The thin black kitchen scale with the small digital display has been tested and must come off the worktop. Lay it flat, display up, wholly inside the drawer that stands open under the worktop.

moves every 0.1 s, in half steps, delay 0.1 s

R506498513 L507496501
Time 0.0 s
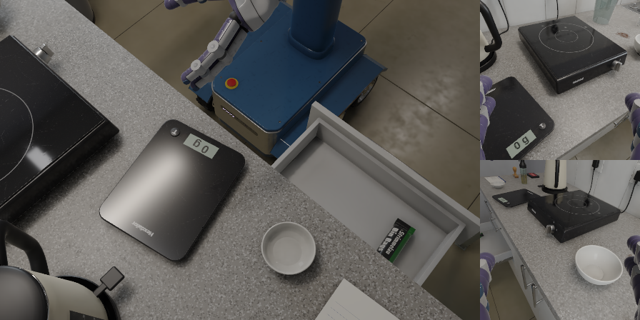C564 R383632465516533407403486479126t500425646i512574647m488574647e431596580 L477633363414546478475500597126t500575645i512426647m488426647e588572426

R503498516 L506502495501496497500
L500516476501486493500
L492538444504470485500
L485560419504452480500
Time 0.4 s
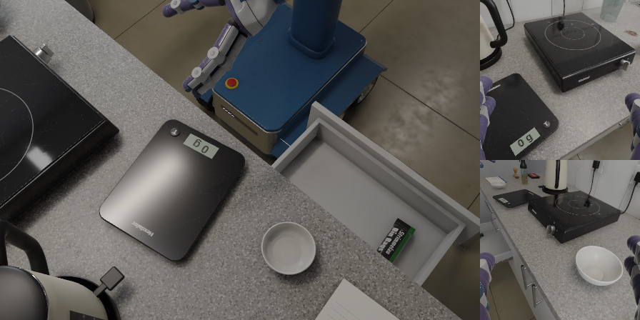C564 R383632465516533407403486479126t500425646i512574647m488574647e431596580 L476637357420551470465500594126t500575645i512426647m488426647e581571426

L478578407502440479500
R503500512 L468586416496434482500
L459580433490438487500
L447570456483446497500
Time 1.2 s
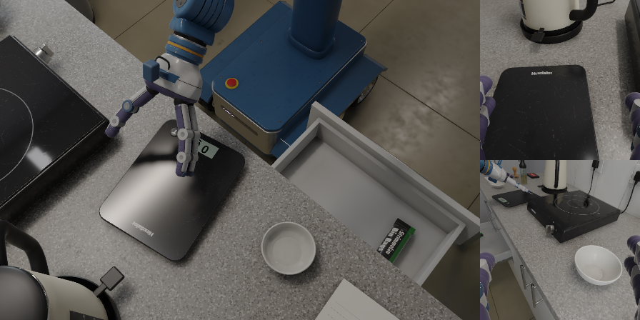C564 R382633465516533407403486479126t500425646i512574647m488574647e431596580 L459663333461553425416512552126t500575645i512426647m488426647e531583428

L507500506
hold
hold
hold
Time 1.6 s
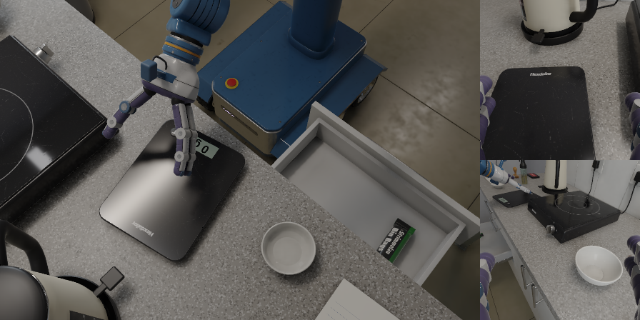C564 R382632465516533407403486479126t500425646i512574647m488574647e431596580 L459663333461552424415512552126t500575645i512426647m488426647e531583429

hold
L510500507
hold
L508500507
hold
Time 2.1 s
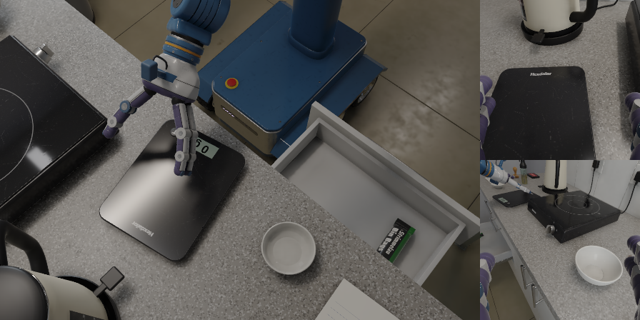C564 R382632465516533407403486479126t500425646i512574647m488574647e431596580 L460663334461552424415512552126t500575645i512426647m488426647e531583429

hold
L501506478t500497500i500504500m500504500
L494510448t500488500i500512500m500512500
L488518426t500488500i500512500m500512500
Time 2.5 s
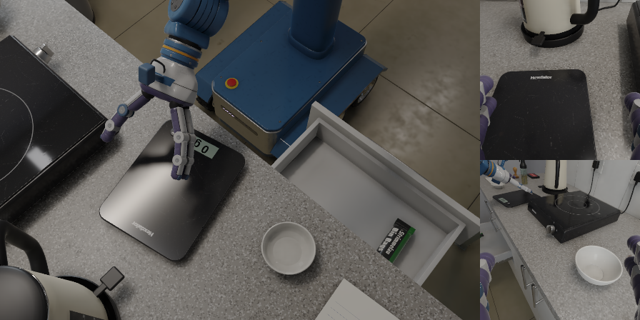C564 R382632465516533407403486479126t500425646i512574647m488574647e431596580 L458663328461552424415512552122t500571646i512431647m488431647e530586425

L487520418t500490500i500511500m500511500
L488522426t500493500i500511500m500511500
L488522435t500494500i500511500m500511500
L491528442497502503500t500494500i500511500m500511500
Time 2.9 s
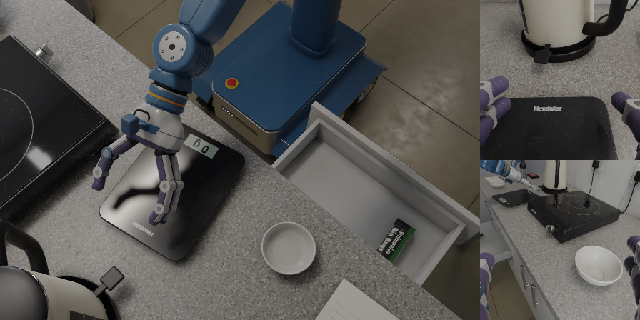C564 R382632465516533407403486479126t500425646i512574647m488574647e431596580 L453667310461553424415512552095t500559646i512446647m488446647e527602413

L496542452t500494500i500511500m500511500
L501550469496502502500t500493500i500504500m500504500
L506554493t500492500i500504500m500504500
L509542511t500491500i500503500m500503500
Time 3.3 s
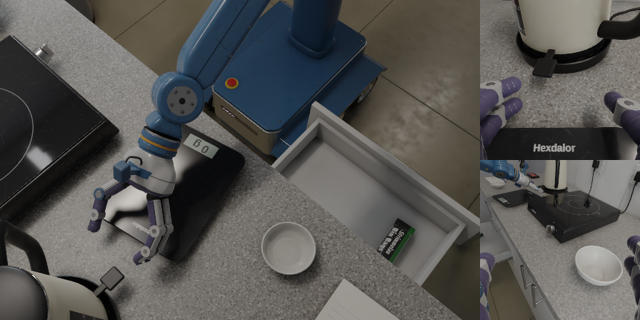C564 R382632465516533407403486479126t500425646i512574647m488574647e431596580 L450677299459552425416512553079t500551646i512454647m488454647e525620407

L513530518t500499500i500504500m500504500
L518516525t500488499i500513499m500513499
L523508531500498500500t500498500i500501500m500501500
L528504538504498498500t500498500i500501500m500501500
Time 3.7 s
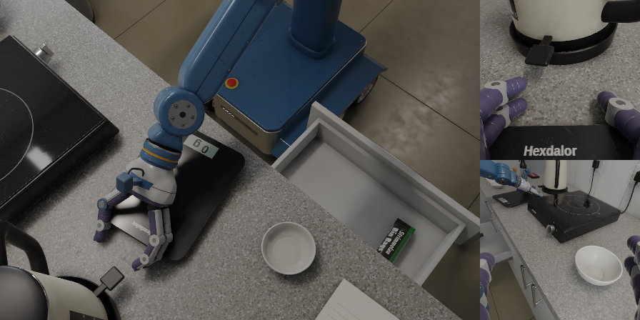C564 R382632465516533407403486479126t500425646i512574647m488574647e431596580 L450681299459552425416511553063t500542646i512463647m488462647e524622406

L535508548506498495500t500491499i500503500m500503500
L541510556508496494500t500489498m500505499
L545514565510494493500t500493499i500503499m500503499
L546516567512494492500t500501500i500498500m500501500
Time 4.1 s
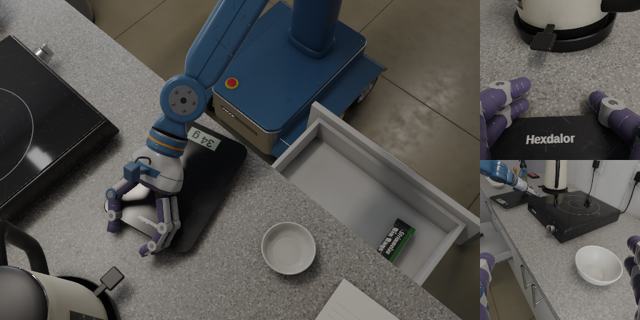C564 R382632465516533407403486478126t500425646i512574647m488574647e431596580 L454680306462557427415511552054t500535645i512465646m488462646e526612408

L546516567514496492500t500504501i500496500m500499500
L548516566514496492500t500505500i500496500m500498500
L547516564510496493500t500505500i500497500
L543516562506496495500t500505500i500497500m500497500
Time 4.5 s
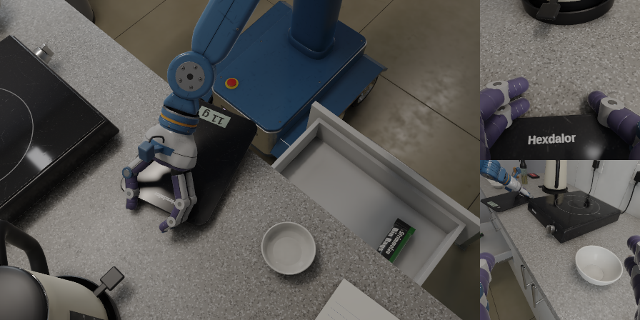C564 R382632465516533407403486478126t500425646i512574647m488574647e431596580 L461681316466564431415510551059t500537645i512461646m488461646e529601412

L542516558t500505500
L536516550
L527516536m500498500
L523510527i500499500
